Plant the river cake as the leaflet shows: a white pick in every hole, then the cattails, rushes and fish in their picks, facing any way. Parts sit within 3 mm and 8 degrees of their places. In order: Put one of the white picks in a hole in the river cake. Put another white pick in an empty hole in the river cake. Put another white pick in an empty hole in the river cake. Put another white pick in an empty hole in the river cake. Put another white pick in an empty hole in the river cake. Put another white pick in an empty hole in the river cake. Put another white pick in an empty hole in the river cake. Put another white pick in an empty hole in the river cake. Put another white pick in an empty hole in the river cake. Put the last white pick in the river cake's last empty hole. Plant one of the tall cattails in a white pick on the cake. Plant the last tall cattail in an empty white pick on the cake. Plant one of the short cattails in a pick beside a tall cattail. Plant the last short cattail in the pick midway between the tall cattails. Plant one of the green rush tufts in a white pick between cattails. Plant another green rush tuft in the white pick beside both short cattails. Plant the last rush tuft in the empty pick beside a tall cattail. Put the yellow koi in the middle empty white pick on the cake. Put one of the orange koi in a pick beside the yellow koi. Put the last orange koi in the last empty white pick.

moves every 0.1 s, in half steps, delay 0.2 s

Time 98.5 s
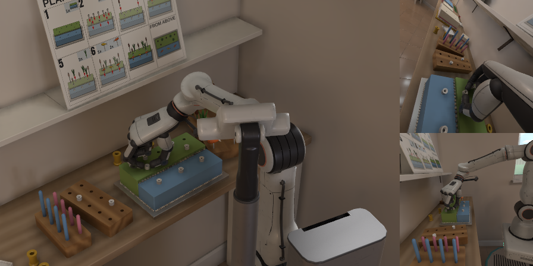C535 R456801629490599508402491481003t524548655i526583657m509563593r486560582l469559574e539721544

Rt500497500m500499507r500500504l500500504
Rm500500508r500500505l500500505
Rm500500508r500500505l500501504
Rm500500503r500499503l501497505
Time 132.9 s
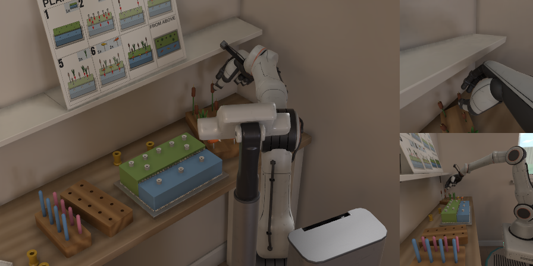C535 R512782718444578527537494593029t521541677i533591678m509591677r486557594l470555585e540725565

R485522505
R490516504
hold
R500498497
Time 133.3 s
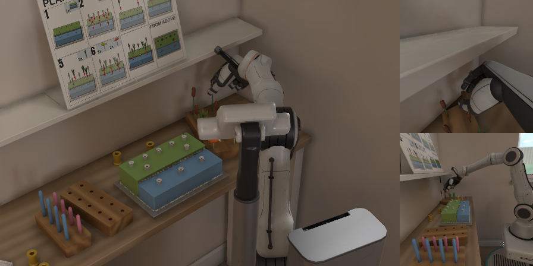C535 R508788720444579527537495593029t521541677i533591678m509591677r486557594l470555585e539726569

hold
hold
Rt500504499i500498500m500498500
Rt500506499i500496500m500496500
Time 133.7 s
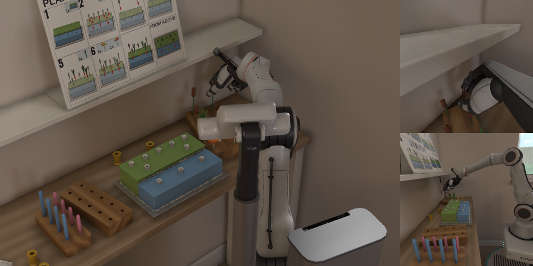C535 R508789720444578527537495593029t521541677i533591678m509591677r486557594l470555585e539726569

Rt500506500i500496500
Ri500496500m500496500
Rt500503500i500496500m500496500
Rt500504500i500496500m500496500
Rt500504500i500496500m500496500
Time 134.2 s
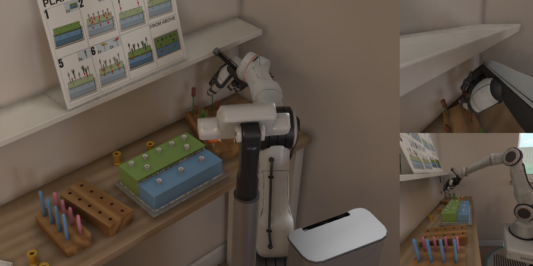C535 R508789720444578527537495593019t522547677i533587678m509587677r486557594l470555585e539726569

Rt500504500i500496500m500496500
Rt500504500i500495500m500496500
Rt500504500i500495500m500496500
Rt500499500i500501500m500496500
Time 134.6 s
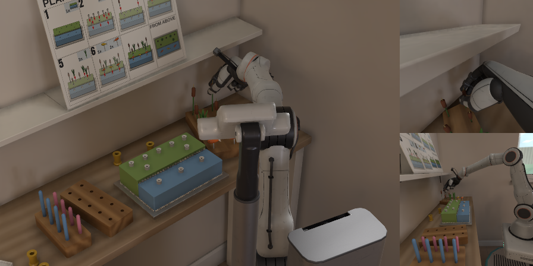C535 R508789720444578527537495593009t522552677i533582678m509582678r486557594l470555585e539726569

Ri500501499m500495500
R502498499t500505498i500497499m500500499l500500499
R502486499t500511497i499494499m500499499r500500497l500500497
R502474499t500510498m500500499r500500496l501501496
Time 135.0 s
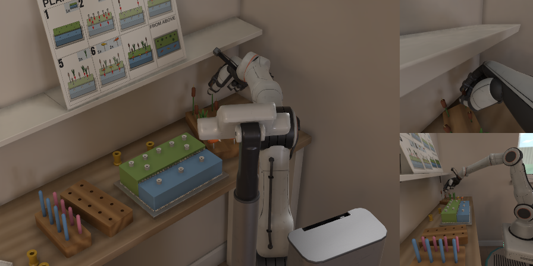C535 R508789720444578527537494593008t522551677i534581678m509578678r486557594l470555585e539726569

R502472496501500502500m499497499r500500496l501501496
R503478492503500503500r500500496l501501496
R509482487509500508500i499495498m500496498r500500496l501501497
R513482481517500514500t502508497r500501496l501501497
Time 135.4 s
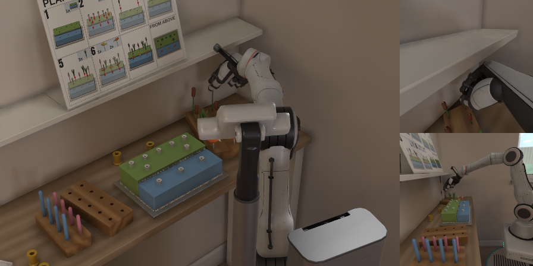C535 R508785720444578527537494593005t521553677i534580678m509580678r486557590l470556581e539726568

R516478473517500514500t502510497i499494498r500501496l500501497
R514468464t502511497r500501496l500501497
R505454451r499501496l500501497
R493446434m499496498r499501497l500501497
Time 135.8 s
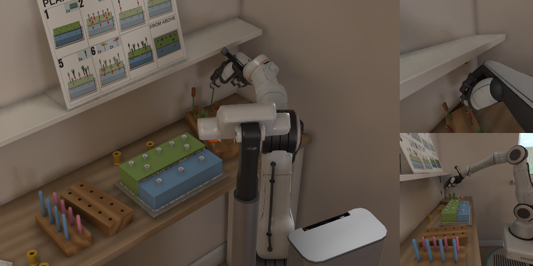C535 R510781717438571534538489592004t521553677i534579678m509579677r486558585l470558577e540724562

R487440421r499501497
R483440417
R478440413i499493498r500502499l500500499
R474444414499492498500
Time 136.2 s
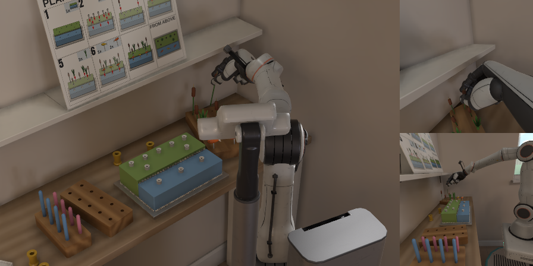C535 R510770704437569536538488592004t521554677i534579678m509579677r486559581l469559573e540721547

R471446417497486497500
R466448418497480497500
R463450418497476497500
R459456416497472497500
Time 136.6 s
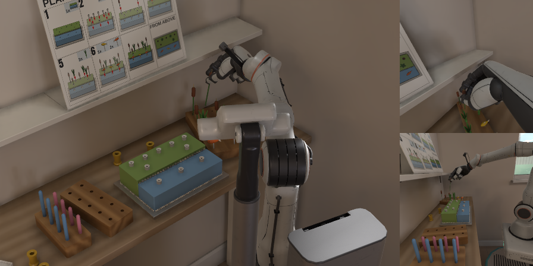C535 R505758685437570533535487593004t521554677i535579678m509579677r486560580l469559572e541722529

R453462419497470497500
R448466418499468496500
R445474421499468496500
R439484423497468497500
